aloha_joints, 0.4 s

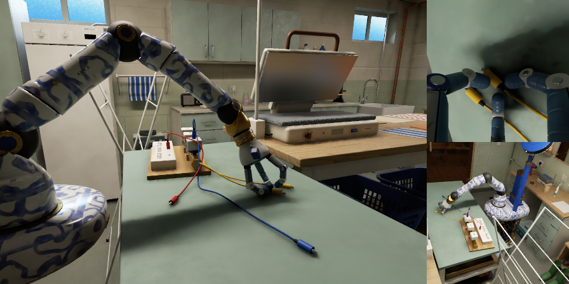R joints -23 46 -26 89 -17 30 -110, 664 -52 11, 35 -41 -85, -54 65 -53, 23, tips 0 -20 133, 17 9 133, -17 10 133. Torso joints 494. Base. Camera 302 -601 298, 32 92 -23, 94 -33 -1
[-0.406, 0.802, -0.455, 1.562, -0.290, 0.527, -1.912, 0.16, 0.000, -0.020, 0.133, 0.017, 0.009, 0.133, -0.017, 0.010, 0.133, 0.494, 0.000, 0.000, 0.000]

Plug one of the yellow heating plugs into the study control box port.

[-0.419, 0.820, -0.469, 1.557, -0.294, 0.519, -1.888, 0.08, 0.000, -0.014, 0.133, 0.012, 0.007, 0.133, -0.012, 0.007, 0.133, 0.494, 0.000, 0.000, 0.000]
